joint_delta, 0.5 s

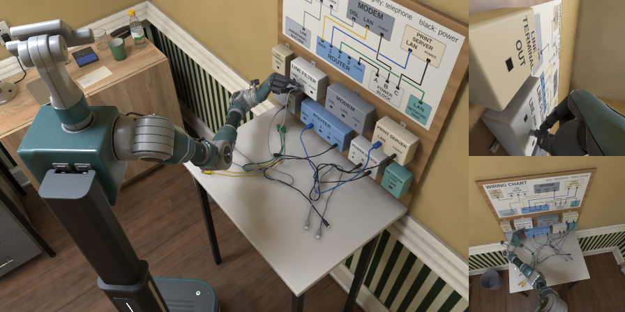R joints 30 18 -1 53 -109 -95 94, 524 -527 259, -21 -98 -4, 0 -4 100, 0, tips 13 37 125, 17 56 127, 7 45 63, -10 43 56, -22 42 51. Torso joints 864. Base. Camera -626 -485 1248, 64 11 -76, 8 -99 -8

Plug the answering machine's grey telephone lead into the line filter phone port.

R500501500500501501500500t506523491i504476489m500500500r500500500l501499500
